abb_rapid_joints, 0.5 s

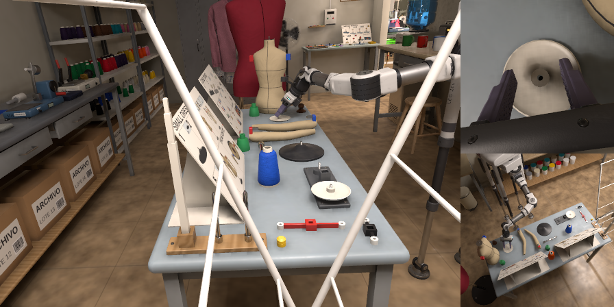R joints 8 80 90 84 129 64 -55, 699 -546 35, 43 -44 -79, -71 -70 1, 50. Torso joints 602. Base. Camera 1300 855 467, -22 -90 -38, -96 27 -8
MoveAbsJ [8.3,80.3,89.8,84.3,129.3,64.4,-54.5], vmax, fine, tool0;
g_MoveTo 49.9;
Set_torso [602.2];
Set_base [0.0,0.0,0.0];

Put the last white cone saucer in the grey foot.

MoveAbsJ [8.4,79.4,90.5,83.7,130.3,63.4,-54.7], vmax, fine, tool0;
g_MoveTo 35.9;
